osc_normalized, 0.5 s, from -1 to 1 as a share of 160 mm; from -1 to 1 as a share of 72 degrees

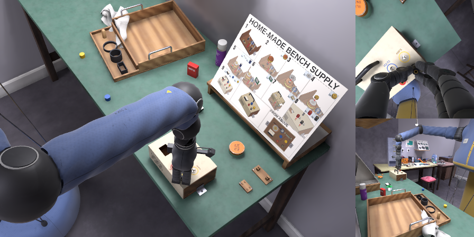R 748 -445 103, -1 0 -100, -39 -92 0, 3, tips 0 -15 177, 15 10 178, -15 11 178. Base. Camera 608 -994 1159, 13 58 -80, 98 -22 0

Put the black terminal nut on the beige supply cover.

[0.009, -0.013, -0.004, -0.006, -0.002, -0.718, 1.00, 0.000, 0.000, 0.000, 0.000, 0.000, 0.000, 0.000, 0.000, 0.000, 0.000, 0.000, 0.000]
